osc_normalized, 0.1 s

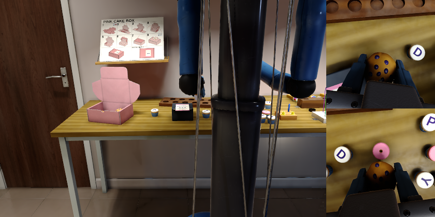R 384 8 134, 36 8 -93, 22 -98 0, 48. L 382 242 132, 52 -10 -85, -20 -98 0, 50. Base. Camera -945 -38 493, 89 34 -31, 34 -94 -4

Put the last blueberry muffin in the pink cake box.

[0.000, 0.000, 0.000, 0.000, 0.000, 0.000, 0.00, 0.000, 0.000, 0.000, 0.000, 0.000, 0.000, -0.06, -0.075, 0.119, -0.001]
